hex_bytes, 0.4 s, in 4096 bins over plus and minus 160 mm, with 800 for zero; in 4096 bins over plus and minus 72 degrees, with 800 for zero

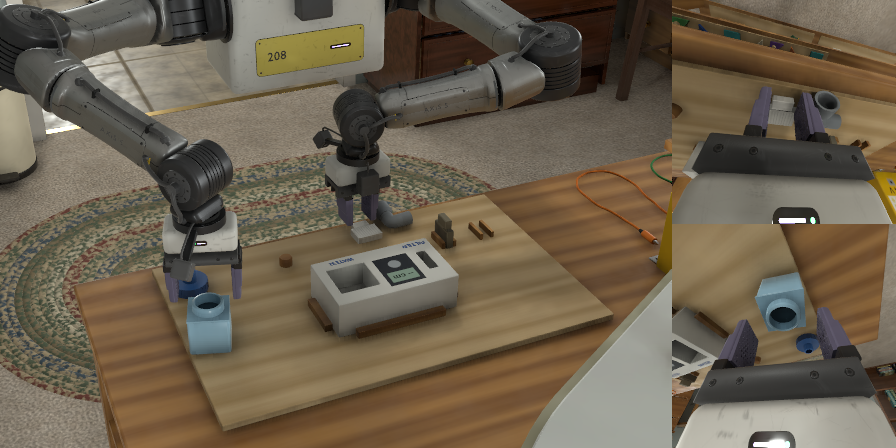R -182 775 1081, 0 100 0, -100 0 -8, 74. L 31 842 1385, 0 100 0, 91 0 42, 31. Base. Camera 883, 0 53 85, 100 0 0

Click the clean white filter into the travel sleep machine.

8008008008008008003677F97FE8B2800800800AA9800800800
